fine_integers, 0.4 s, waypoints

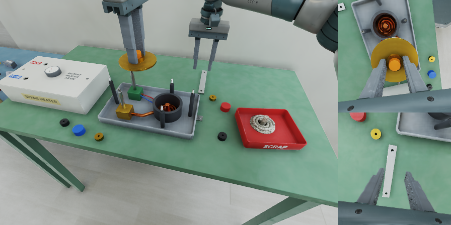R 702 -226 918, -1 1 -100, 36 93 0, 46. L 573 16 1052, 0 1 -100, -89 45 0, 37. Camera 135 -12 1279, 67 -9 -73, -14 -99 0
70171,-22614,91772,-5769,-30762,-80,4574,57266,1637,105169,-16419,26774,94,3666

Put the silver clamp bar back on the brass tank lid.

72180,-24932,86700,-5701,-30866,79,4574,55693,-6249,94189,-16454,26741,39,2665
